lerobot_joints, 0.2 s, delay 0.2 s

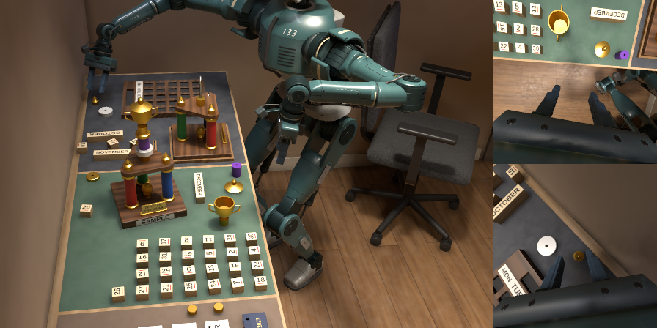R joints 78 74 -94 72 -70 50 -38, 530 -505 65, 43 23 -87, 46 -89 0, 41. L joints 132 77 -124 118 -79 84 -2, 391 337 206, 11 -9 -99, -65 -76 -1, 54. Torso joints 332. Base. Camera 1368 1315 1202, -52 -60 -60, -77 63 4
{"right_j1.pos": 78.3, "right_j2.pos": 74.3, "right_j3.pos": -93.7, "right_j4.pos": 72.4, "right_j5.pos": -70.1, "right_j6.pos": 50.3, "right_j7.pos": -38.2, "right_grip.pos": 38, "left_j1.pos": 131.6, "left_j2.pos": 77.0, "left_j3.pos": -123.6, "left_j4.pos": 118.2, "left_j5.pos": -79.1, "left_j6.pos": 84.1, "left_j7.pos": -1.6, "left_grip.pos": 49, "t1.pos": 331.9, "forward.pos": 0.0, "left.pos": 0.0, "turn_left.pos": 0.0}

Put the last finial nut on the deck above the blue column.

{"right_j1.pos": 74.3, "right_j2.pos": 71.0, "right_j3.pos": -93.6, "right_j4.pos": 67.8, "right_j5.pos": -67.4, "right_j6.pos": 47.1, "right_j7.pos": -41.8, "right_grip.pos": 38, "left_j1.pos": 131.6, "left_j2.pos": 77.0, "left_j3.pos": -123.6, "left_j4.pos": 118.2, "left_j5.pos": -79.1, "left_j6.pos": 84.1, "left_j7.pos": -1.6, "left_grip.pos": 49, "t1.pos": 331.9, "forward.pos": 0.0, "left.pos": 0.2, "turn_left.pos": 0.0}
